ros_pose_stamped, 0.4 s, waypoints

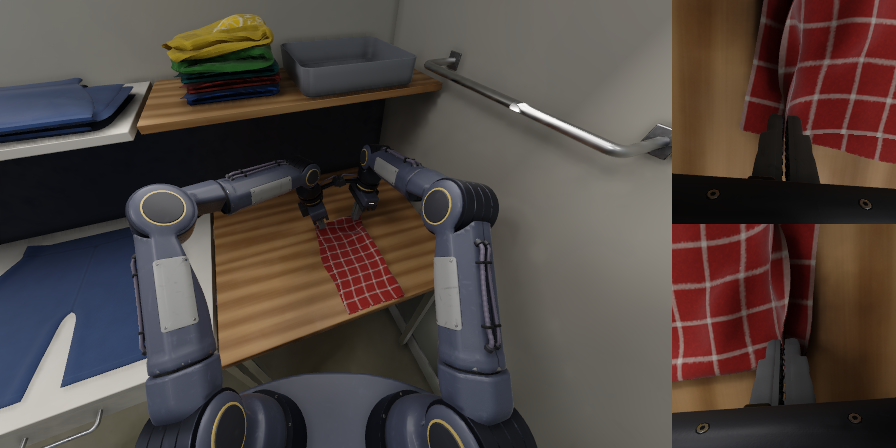R 627 -64 804, -2 20 -98, 94 34 5, 2. L 589 49 805, 11 -17 -98, -94 -34 -5, 2. Base. Head 0 47. Camera 54 0 1382, 68 0 -73, 0 -100 0
right_pose: {position: {x: 0.6274, y: -0.0637, z: 0.8041}, orientation: {x: -0.571, y: -0.815, z: -0.075, w: 0.067}}
right_gripper: {position: 0.0018}
left_pose: {position: {x: 0.5887, y: 0.0486, z: 0.8048}, orientation: {x: 0.812, y: -0.574, z: 0.092, w: 0.037}}
left_gripper: {position: 0.0023}
base: {forward: 0.0000, left: 0.0000, turn_left: 0.000}
head: {pan: 0.002, tilt: 0.821}

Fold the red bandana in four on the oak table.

right_pose: {position: {x: 0.6388, y: -0.0609, z: 0.7894}, orientation: {x: -0.572, y: -0.814, z: -0.066, w: 0.072}}
right_gripper: {position: 0.0012}
left_pose: {position: {x: 0.5990, y: 0.0520, z: 0.7887}, orientation: {x: 0.813, y: -0.574, z: 0.088, w: 0.046}}
left_gripper: {position: 0.0053}
base: {forward: -0.0001, left: 0.0000, turn_left: 0.000}
